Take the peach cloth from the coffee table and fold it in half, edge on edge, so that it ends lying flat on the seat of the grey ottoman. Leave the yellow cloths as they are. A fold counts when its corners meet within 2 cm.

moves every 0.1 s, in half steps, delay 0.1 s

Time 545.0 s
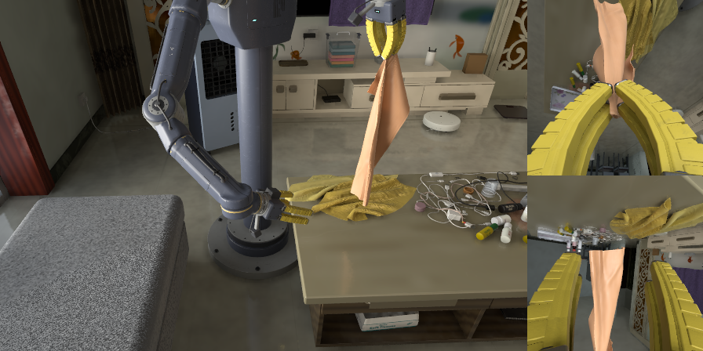C533 R527686482575547546448500585080e428618508 L586578516522597513448500586002e606493583

hold
hold
hold
hold
hold
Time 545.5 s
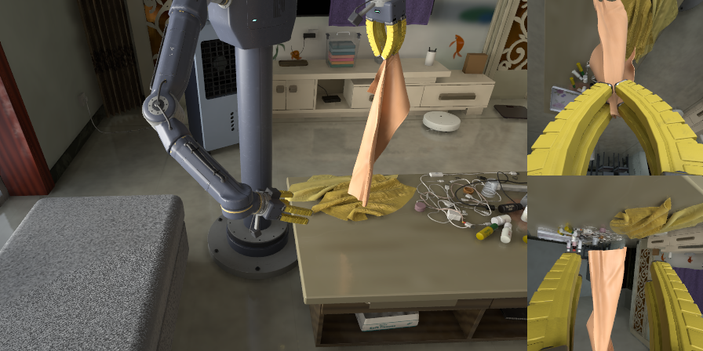C533 R527686482575547546448500585080e428618508 L586578516522597513448500586002e606493583

hold
hold
hold
hold
hold
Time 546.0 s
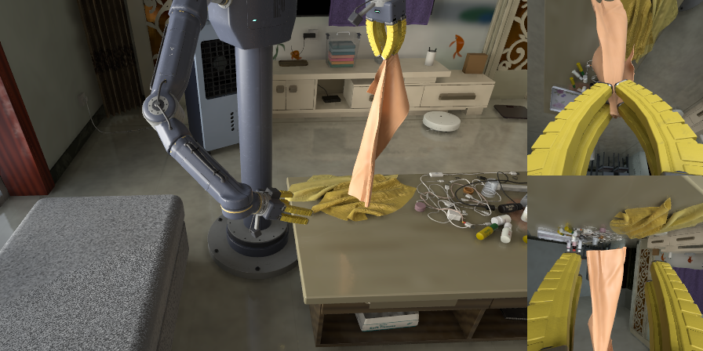C533 R527686482575547546448500585080e428618508 L586578516522597513448500586002e606493583

hold
hold
hold
hold
hold
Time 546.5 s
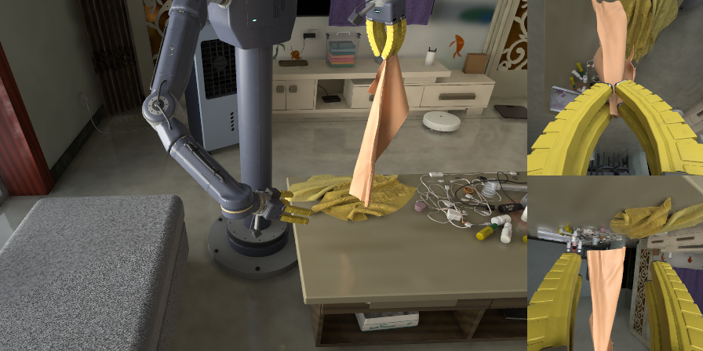C533 R527686482575547546448500585080e428618508 L586578516522597513448500586002e606493583

hold
hold
hold
hold
hold
